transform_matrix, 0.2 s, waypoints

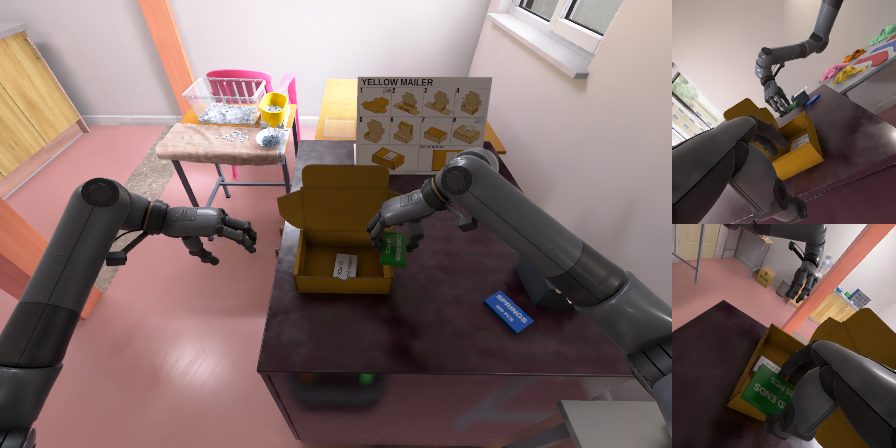R 547 -123 984, -1 0 -100, 18 98 0, 48, tips 17 12 124, 26 77 125, 6 77 125, -13 42 57. L 518 216 993, 7 -37 -93, -18 91 -37, 72, tips 17 -3 123, 28 -91 125, 6 -91 125, -13 -41 67. Base. Head 0 46. Camera 131 0 1476, 70 0 -72, 0 -100 0
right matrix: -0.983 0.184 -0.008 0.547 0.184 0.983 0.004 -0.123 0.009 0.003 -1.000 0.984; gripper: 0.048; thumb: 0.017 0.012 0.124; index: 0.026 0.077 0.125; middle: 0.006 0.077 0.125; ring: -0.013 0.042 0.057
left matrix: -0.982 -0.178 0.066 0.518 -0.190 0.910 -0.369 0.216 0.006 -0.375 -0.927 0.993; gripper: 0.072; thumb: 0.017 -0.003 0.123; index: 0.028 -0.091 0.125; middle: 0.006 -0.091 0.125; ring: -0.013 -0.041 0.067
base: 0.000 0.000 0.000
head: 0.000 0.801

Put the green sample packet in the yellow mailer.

right matrix: -0.978 0.208 -0.004 0.553 0.208 0.978 0.010 -0.080 0.006 0.009 -1.000 0.980; gripper: 0.034; thumb: 0.018 0.023 0.123; index: 0.025 0.070 0.124; middle: 0.006 0.072 0.124; ring: -0.013 0.041 0.058
left matrix: -0.982 -0.179 0.066 0.518 -0.191 0.911 -0.366 0.216 0.006 -0.372 -0.928 0.992; middle: 0.006 -0.089 0.125
head: -0.008 0.801
